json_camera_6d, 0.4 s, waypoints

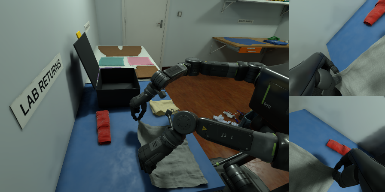R -33 112 745, -4 90 44, -98 5 -19, 0, tips 16 42 122, 17 54 124, 7 45 63, -10 43 56, -22 42 51. L 15 255 523, -3 91 41, 98 -5 19, 0, tips 14 -42 124, 17 -54 125, 6 -45 63, -10 -43 56, -22 -41 51. Base. Camera 577, 5 -84 -53
{"right": {"position": [-0.033, 0.112, 0.745], "rotation": [0.190, 0.443, -0.876, -0.981, 0.046, -0.189], "gripper": 0.000, "thumb": [0.016, 0.042, 0.122], "index": [0.017, 0.054, 0.124], "middle": [0.007, 0.045, 0.063], "ring": [-0.010, 0.043, 0.056], "little": [-0.022, 0.042, 0.051]}, "left": {"position": [0.015, 0.255, 0.523], "rotation": [-0.190, -0.411, 0.891, 0.981, -0.048, 0.187], "gripper": 0.000, "thumb": [0.014, -0.042, 0.124], "index": [0.017, -0.054, 0.125], "middle": [0.006, -0.045, 0.063], "ring": [-0.010, -0.043, 0.056], "little": [-0.022, -0.041, 0.051]}, "base": [0.000, 0.000, 0.000]}

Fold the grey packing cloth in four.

{"right": {"position": [-0.015, 0.097, 0.739], "rotation": [0.189, 0.447, -0.874, -0.981, 0.047, -0.188], "gripper": 0.000, "thumb": [0.017, 0.051, 0.118], "index": [0.018, 0.043, 0.119], "middle": [0.007, 0.045, 0.063], "ring": [-0.011, 0.043, 0.056], "little": [-0.022, 0.042, 0.051]}, "left": {"position": [0.035, 0.240, 0.517], "rotation": [-0.189, -0.414, 0.890, 0.982, -0.054, 0.183], "gripper": 0.000, "thumb": [0.017, -0.057, 0.118], "index": [0.020, -0.039, 0.119], "middle": [0.006, -0.045, 0.063], "ring": [-0.010, -0.043, 0.056], "little": [-0.021, -0.041, 0.051]}, "base": [0.000, -0.001, -0.001]}
